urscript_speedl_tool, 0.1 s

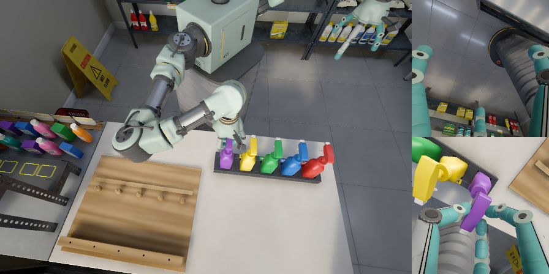R 68 641 337, 5 100 0, -99 5 12, 20, tips 0 -24 146, 13 8 144, -12 9 144. L 493 463 623, 0 100 0, -69 0 -72, 142, tips 0 82 147, 71 -41 147, -71 -41 147. Base. Camera 879, -1 88 48, 100 1 0

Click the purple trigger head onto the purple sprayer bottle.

speedl(in_tool([0.002, -0.004, 0.023, 0.00, 0.00, 0.00]), a=5) # right
rq_move(247) # right
set_thumb([0.000, 0.000, 0.000]) # right
set_index([0.000, 0.000, 0.000]) # right
set_middle([0.000, 0.000, 0.000]) # right
speedl(in_tool([0.000, 0.000, 0.000, 0.00, 0.00, 0.00]), a=5) # left
rq_move(0) # left
set_thumb([0.000, 0.000, 0.000]) # left
set_index([0.000, 0.000, 0.000]) # left
set_middle([0.000, 0.000, 0.000]) # left
set_base([0.000, 0.000, 0.00])
